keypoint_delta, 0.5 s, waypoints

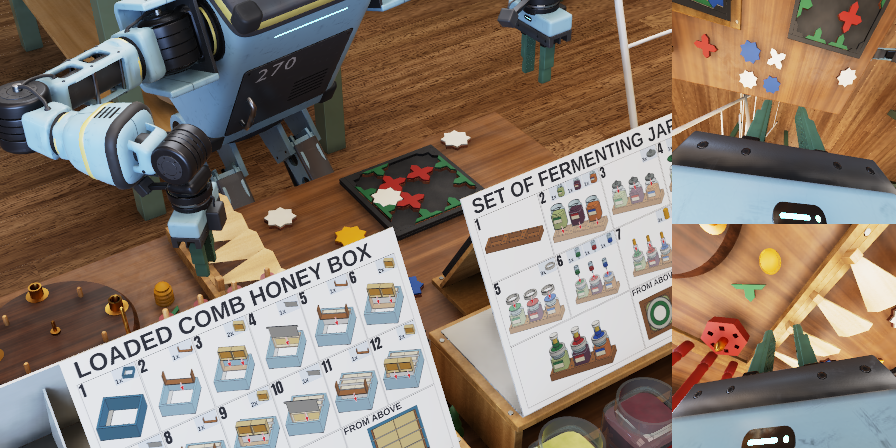R -270 1037 1246, 3 100 0, 18 -1 98, 26. L 294 892 1546, 1 100 0, -50 0 87, 34. Base. Camera 1132, -4 62 79, 100 6 0

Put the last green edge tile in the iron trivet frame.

R456548461481499504501500497 L500500500
